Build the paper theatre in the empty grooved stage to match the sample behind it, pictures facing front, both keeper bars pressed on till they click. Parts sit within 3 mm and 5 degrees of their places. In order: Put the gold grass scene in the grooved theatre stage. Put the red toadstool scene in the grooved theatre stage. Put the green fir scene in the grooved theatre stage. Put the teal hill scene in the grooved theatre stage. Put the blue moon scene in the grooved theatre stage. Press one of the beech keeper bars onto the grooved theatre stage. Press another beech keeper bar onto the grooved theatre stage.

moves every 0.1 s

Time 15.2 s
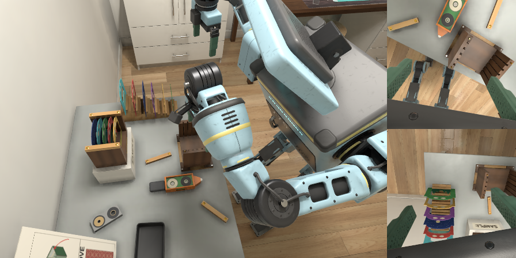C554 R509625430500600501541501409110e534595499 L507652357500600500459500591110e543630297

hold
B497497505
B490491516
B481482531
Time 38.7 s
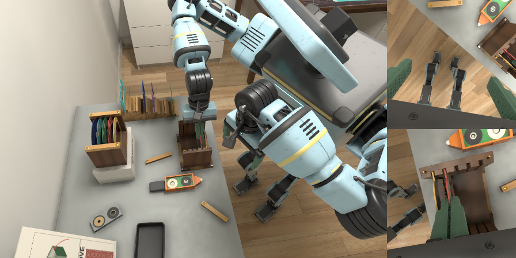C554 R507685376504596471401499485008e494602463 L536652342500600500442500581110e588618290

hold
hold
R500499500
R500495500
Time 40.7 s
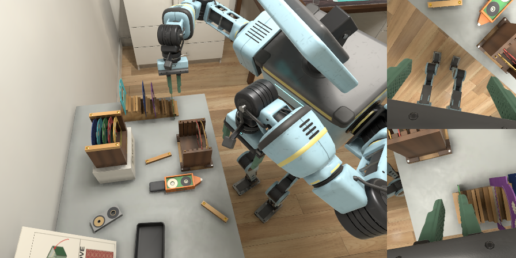C554 R482676427505595470401500485021e510636514 L535652342500600500442500581110e588618290

R490500517
R494499508
R498499503
R500500501501501500500
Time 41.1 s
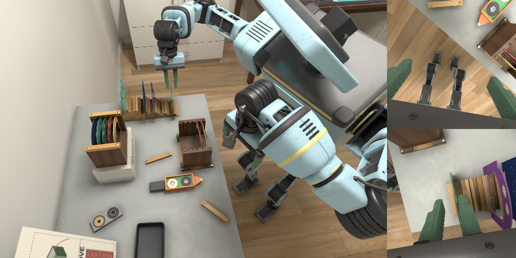C554 R480676432505596471401500485021e511640515 L535652342500600500442500581110e588618290

R500500500
hold
R500501500
R500504500
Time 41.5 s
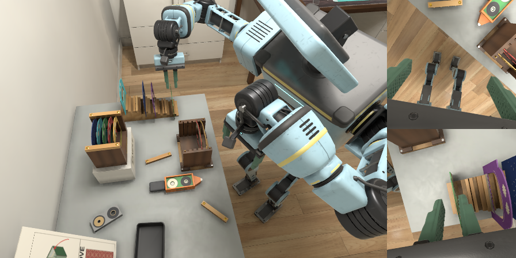C554 R480676432504596472401500486021e511639515 L535652342500600500442500581110e588618290

R500509500
R499516500
R499522499
R499523499
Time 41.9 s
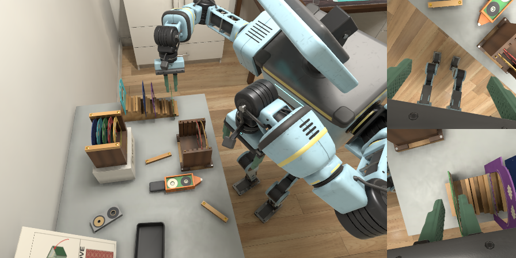C554 R479683432505596472401501486021e512641515 L535652342500600500442500581110e588618290

R499521500
R500515500
R500509500
R500503500499500500500
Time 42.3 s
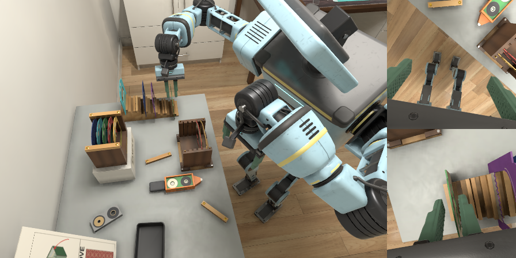C554 R479690432505596472401500485021e512642516 L535652342500600500442500581110e588618290

hold
hold
R500500500500500500492
hold
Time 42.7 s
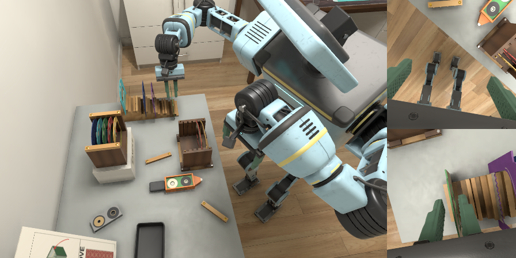C554 R479690432505596471401500485021e512643516 L535652342500600500442500581110e588618290

R500500500500500500492
R500500500500500500494
hold
R500500500500500500497
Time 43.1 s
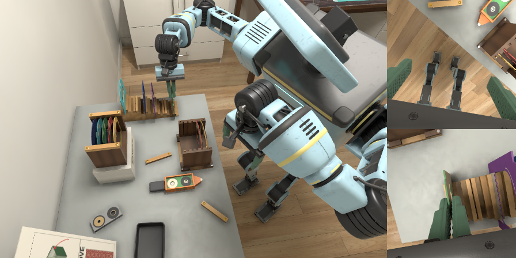C554 R479690432505596471401500485005e512643516 L535652342500600500442500581110e588618290

hold
hold
hold
R500497500500500500497
R500492500
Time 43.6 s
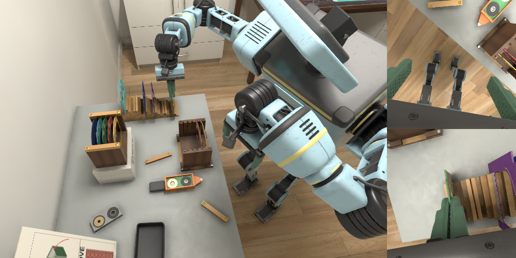C554 R479689432505596471401501485001e512643516 L535652342500600500442500581110e588618290

R500484500
R500475500
R500465500
R500457500
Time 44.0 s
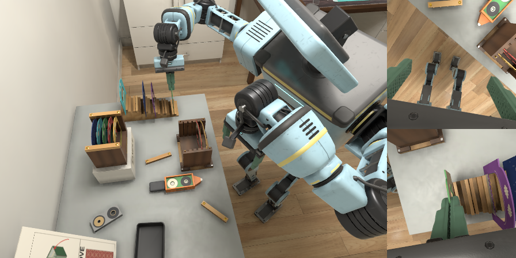C554 R479679432505595471401500486001e512640515 L535652342500600500442500581110e588618290

R500454500
R500456500
R500467500
R500479500
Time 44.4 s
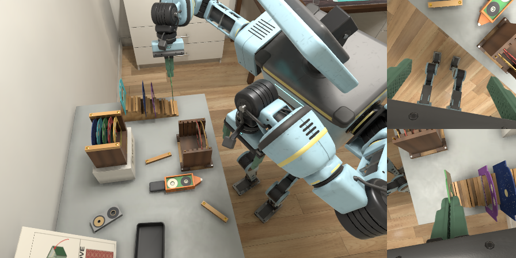C554 R479660432505596471401500486001e510632513 L536652342500600500442500581110e588618290

R500490500
hold
hold
R504499491501500500500
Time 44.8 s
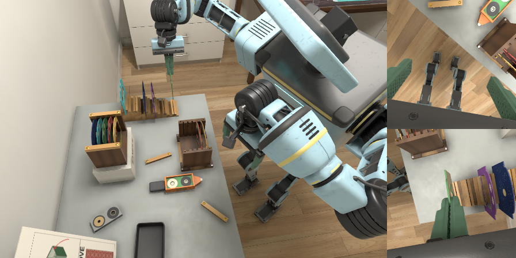C554 R479659431505596471401501486001e510631513 L535652342500600500442500581110e588618290

R509497480e493484490
R514494467501500500500
R518493458501500500500
R520493454
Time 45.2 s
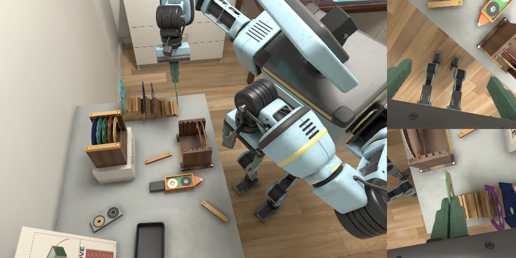C554 R486656416504596473401500485001e506619506 L535652342500600500442500581110e588618290

R520494453501500501500
R520495453
R520496452501500500500
R520498453e493472456
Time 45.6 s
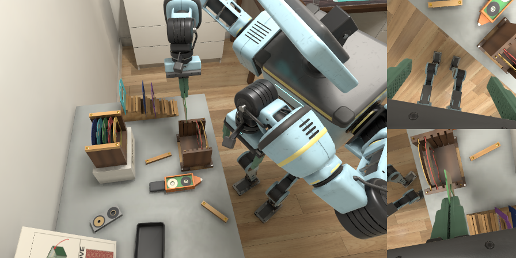C554 R494654396504597475401500485001e502602489 L536652342500600500442500581110e588618290

R519498455500500501500e494477456
R517498459500500501500
R515497464
R512500472500500500500
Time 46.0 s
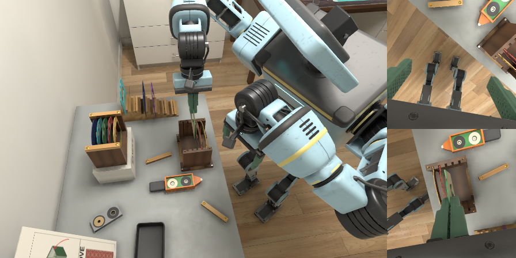C554 R501654379503597475401499485001e501593471 L536652342500600500442500581110e588618290

R508503479500500500500
R505508488
R502511495
R500510499
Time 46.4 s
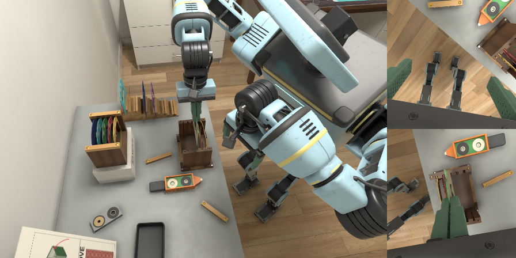C554 R503657374503597476401499485001e501591464 L535652342500600500442500581110e588618290

R500506500
R500503501
hold
hold
hold
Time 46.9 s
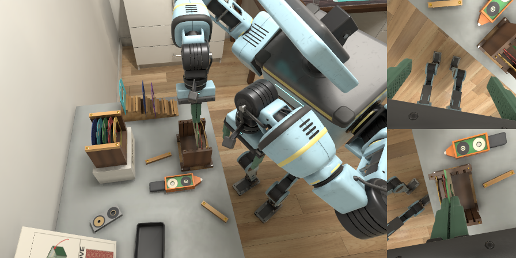C554 R503658375503597476401499485001e500592464 L535652342500600500442500581110e588618290

R500501500
R500503500
R500506500
R500507500501500500500
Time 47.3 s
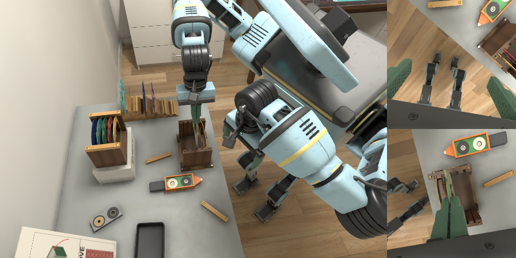C554 R503660375503597476401499485001e500592464 L535652342500600500442500581110e588618290

R500508499
R500507499
R501507499e495507501
R500507499499500500500e494510501
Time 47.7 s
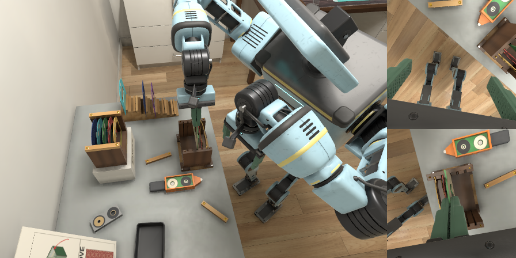C554 R503663374503597476401499485001e499593463 L536652342500600500442500581110e588618290

R500509500e493511503
R500511502498500500500e493511505
R500517503496500499500
R499523504496500499500
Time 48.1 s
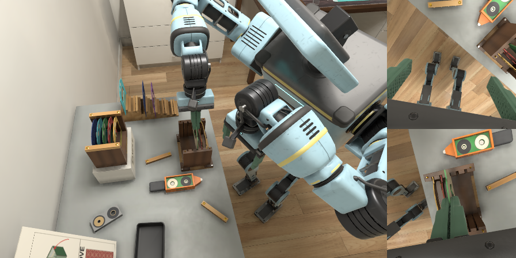C554 R503669375503596472401499485001e496598465 L536652342500600500442500581110e588618290

R500529503497500499500
R500531501
R500528500
R500522500
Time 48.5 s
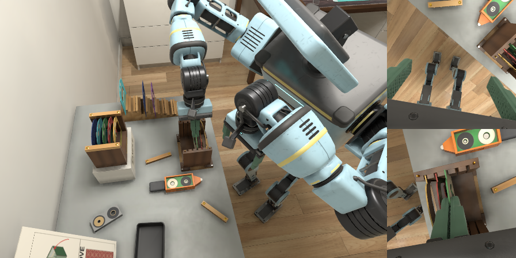C554 R503681375504595470401499485001e493602464 L535652342500600500442500581110e588618290

R500515500
R500508500
hold
R500501500
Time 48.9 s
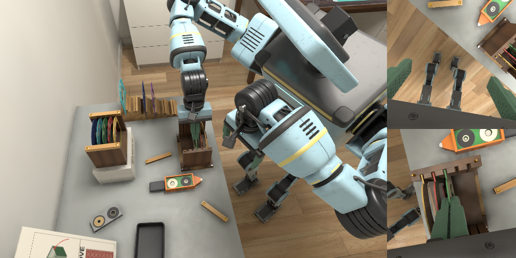C554 R503685376504595470401499485001e493604463 L536652342500600500442500581110e588618290

Re499503501
hold
hold
R500501500500500500510
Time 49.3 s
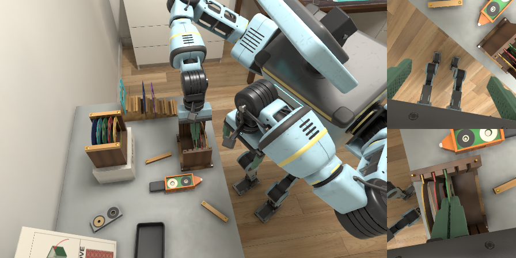C554 R503685376504595470401499485001e492604464 L536652342500600500442500581110e588618290

R500501500500500500508
hold
hold
R500499500
